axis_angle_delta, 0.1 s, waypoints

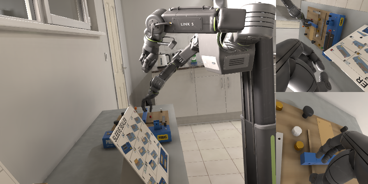R 414 -374 112, 0 0 -100, 69 -72 0, 28, tips 12 19 105, 20 60 105, 5 59 105, -8 33 55, -18 33 50. L 474 269 427, 57 -2 -82, 33 92 21, 0, tips 15 -31 90, 16 -48 92, 5 -37 63, -9 -34 56, -18 -33 50. Base. Camera 572 1226 535, -7 -98 -18, -99 9 -13

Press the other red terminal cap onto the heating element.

right position: -1.8 -10.1 0.0; rotation: 0.00 0.01 -1.00 22.8; gripper: 2.7; thumb: 0.0 0.1 0.0; index: 0.0 -0.1 0.0; middle: 0.0 -0.1 0.1; ring: 0.0 0.0 0.0; little: 0.0 0.0 0.0
left position: 0.0 0.0 0.0; rotation: 0.36 0.26 0.90 0.2; gripper: 0.1; thumb: 0.0 0.1 0.0; index: -0.1 0.0 0.0; middle: 0.0 0.0 0.0; ring: 0.0 0.1 0.0; little: 0.0 0.0 0.1
base: 0.0 0.0 -0.1
